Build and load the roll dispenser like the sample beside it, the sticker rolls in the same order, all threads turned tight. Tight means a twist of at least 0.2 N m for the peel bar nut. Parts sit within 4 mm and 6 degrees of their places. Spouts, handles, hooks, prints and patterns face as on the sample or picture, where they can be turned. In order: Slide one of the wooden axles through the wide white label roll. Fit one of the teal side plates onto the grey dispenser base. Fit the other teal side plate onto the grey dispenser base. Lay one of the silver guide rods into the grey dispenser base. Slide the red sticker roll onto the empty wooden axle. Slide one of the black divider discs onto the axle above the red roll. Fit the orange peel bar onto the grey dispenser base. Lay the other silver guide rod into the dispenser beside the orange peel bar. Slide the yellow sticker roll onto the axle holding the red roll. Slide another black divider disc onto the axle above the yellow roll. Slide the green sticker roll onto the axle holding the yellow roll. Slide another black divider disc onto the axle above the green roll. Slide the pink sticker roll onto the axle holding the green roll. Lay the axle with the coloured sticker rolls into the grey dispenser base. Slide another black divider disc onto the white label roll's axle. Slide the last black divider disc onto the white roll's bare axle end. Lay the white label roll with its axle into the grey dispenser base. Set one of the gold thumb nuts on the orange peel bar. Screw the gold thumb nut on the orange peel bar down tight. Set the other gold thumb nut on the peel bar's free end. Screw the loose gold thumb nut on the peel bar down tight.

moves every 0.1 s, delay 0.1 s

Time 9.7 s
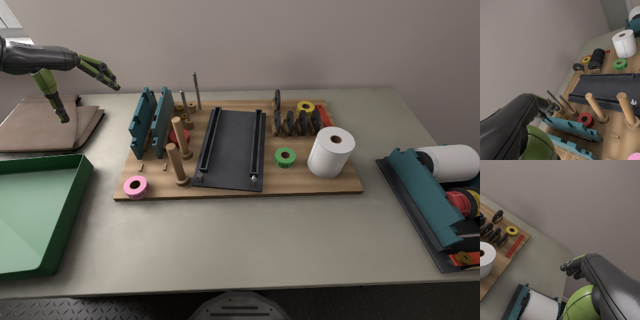C552 R609553326491600504506496600096t515488623i521606624m504606625r487607622l472604602e634546238 L421573346518598507432517429096t515512623i521394624m504394625r487393622l472396602e375569267 E500552

R480515507508510513500
R481516507508510513500
R481517507508510513500
R481516507508510513500
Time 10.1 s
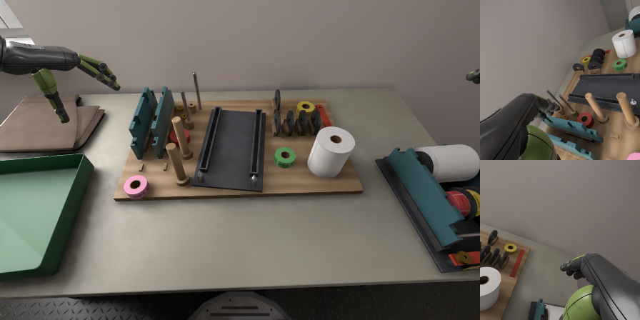C552 R601560330474595518523488597096t515488623i521606624m504606625r487607622l472604602e633539227 L421573346518598507432517429096t515512623i521394624m504394625r487393622l472396602e375569267 E500552

R481516507507510514500
R481517507507510514500
R481517507507510513500
R480517507508510513500
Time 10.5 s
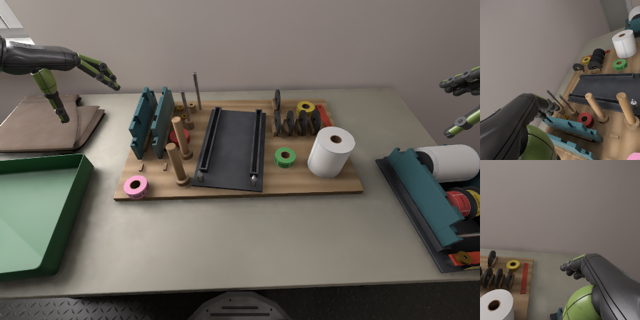C552 R592567333460585533540484590096t515488623i521606624m504606625r487607622l472604602e633537225 L421573346518598507432517429096t515512623i521394624m504394625r487393622l472396602e375569267 E500552

R480518507508510513500
R480518507507510513500
R481517507507510513500
R480517507507510513500
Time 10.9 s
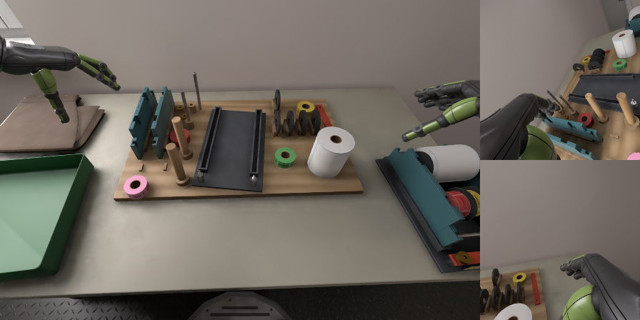C552 R583575337450572548555484582096t515488623i521606624m504606625r487607622l472604602e634542229 L421573346518598507432517429096t515512623i521394624m504394625r487393622l472396602e375569267 E500552

R480518508507510513500
R480518508508511513500
R480517507508511513500
R480517507507510513500
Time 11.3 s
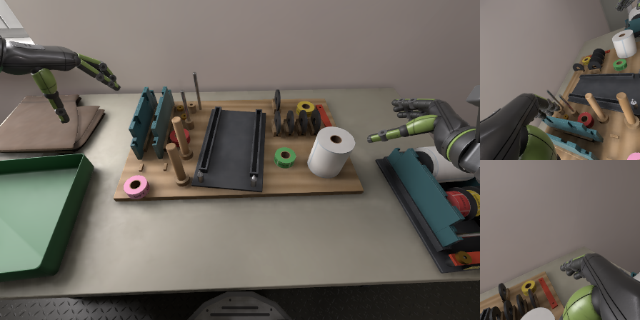C552 R575582340446558561568488572096t515488623i521606624m504606625r487607622l472604602e634549237 L421573346518598507432517429096t515512623i521394624m504394625r487393622l472396602e375569267 E500552

R480517508507510513500
R480518508508510513500
R481516507507509512500
R483514505506508510500
